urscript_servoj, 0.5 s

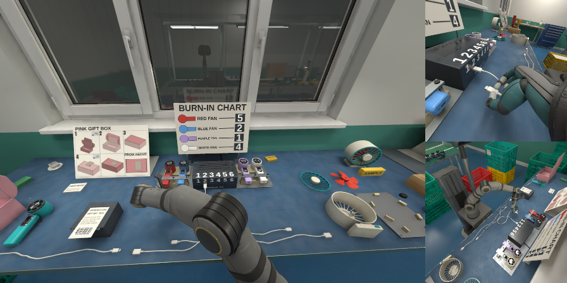R joints -45 36 10 83 131 -89 -3, 446 253 71, 57 -7 -82, -12 -99 1, 2, tips 16 28 90, 15 48 92, 5 38 52. Torso joints 364. Base. Camera 29 156 618, 85 -4 -53, -4 -100 0
servoj([-0.7898, 0.6256, 0.1814, 1.4563, 2.2812, -1.5605, -0.0442])
rq_move(247)
set_thumb([0.016, 0.028, 0.090])
set_index([0.015, 0.048, 0.092])
set_middle([0.005, 0.038, 0.052])
set_torso([0.364])
set_base([0.000, 0.000, 0.0000])

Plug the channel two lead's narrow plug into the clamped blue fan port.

servoj([-0.8280, 0.7127, 0.2054, 1.3629, 2.2251, -1.5265, -0.0893])
rq_move(255)
set_thumb([0.017, 0.039, 0.085])
set_index([0.018, 0.037, 0.085])
set_middle([0.005, 0.037, 0.053])
